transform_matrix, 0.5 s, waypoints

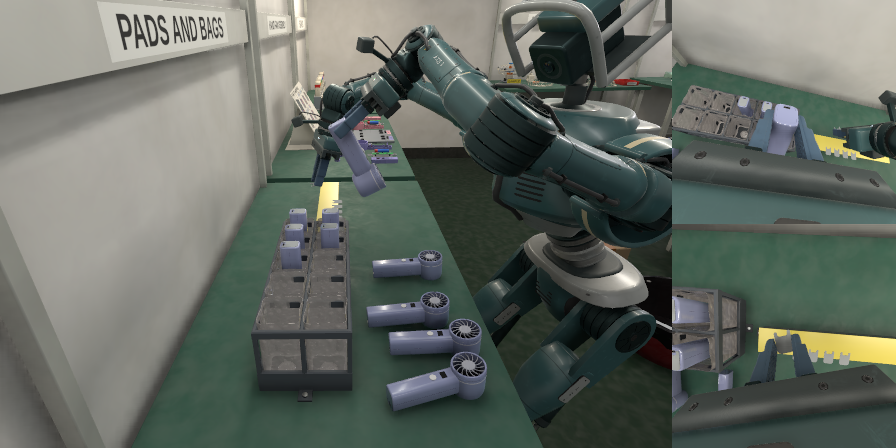R 514 -256 985, 29 3 -96, 12 -99 0, 22. L 486 -43 1166, 73 -13 -67, -17 -99 0, 29. Base. Camera 620 726 1351, -14 -88 -45, -99 16 -2
right matrix: 0.949 0.118 0.293 0.514 0.114 -0.993 0.031 -0.256 0.295 0.004 -0.956 0.985; gripper: 0.022
left matrix: 0.661 -0.171 0.731 0.486 -0.113 -0.985 -0.127 -0.043 0.742 0.001 -0.671 1.166; gripper: 0.029
base: 0.000 0.000 0.000

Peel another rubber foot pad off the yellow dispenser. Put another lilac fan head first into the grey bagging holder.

right matrix: 0.938 0.214 0.274 0.542 0.206 -0.977 0.057 -0.200 0.280 0.003 -0.960 1.017; gripper: 0.016
left matrix: 0.349 -0.171 0.921 0.566 -0.059 -0.985 -0.161 -0.032 0.935 0.002 -0.354 1.148; gripper: 0.020
